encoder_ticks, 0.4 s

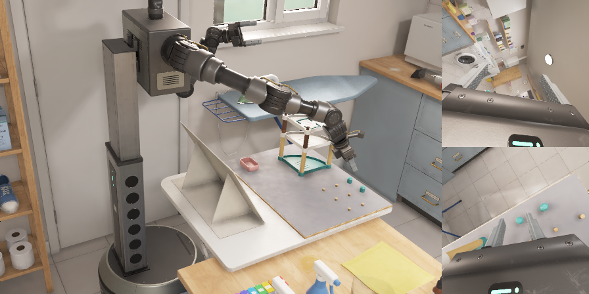R joints 68 52 -85 46 -41 -4 -84, 666 -622 992, 49 -11 -86, -24 -97 -1, 44. L joints 27 -5 -25 133 -23 -54 -93, 521 -29 1398, 76 -62 20, -46 -29 84, 110. Torso joints 923. Base. Camera -622 -1909 2010, 41 77 -48, 89 -44 4
2818,2640,1083,2572,1580,2000,1093,44,2359,1987,1767,3560,1789,1433,994,110,923,0,0,2048

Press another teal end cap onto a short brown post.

2793,2598,1078,2496,1603,2010,1096,44,2358,1987,1767,3559,1789,1433,994,110,923,0,0,2048
